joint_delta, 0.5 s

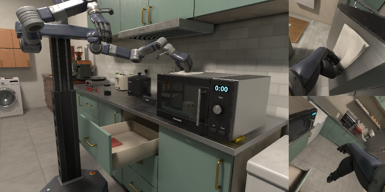R joints 0 109 -72 69 67 -99 64, 538 61 1362, 0 0 -100, 100 0 0, 96, tips 15 -12 123, 21 106 124, 4 106 125, -13 107 122, -28 104 102. L joints 61 80 -70 63 40 -59 -3, 627 577 1207, 6 55 -83, -99 -6 -11, 19, tips 14 -28 124, 21 -64 126, 4 -60 125, -12 -60 122, -28 -62 109. Torso joints 743. Camera 1411 -346 1271, -78 59 -19, 60 80 0

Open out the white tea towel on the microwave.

R499500500498500500499500 L500500500498502499498481t501489500i501513500m500510500r500511500l500510500
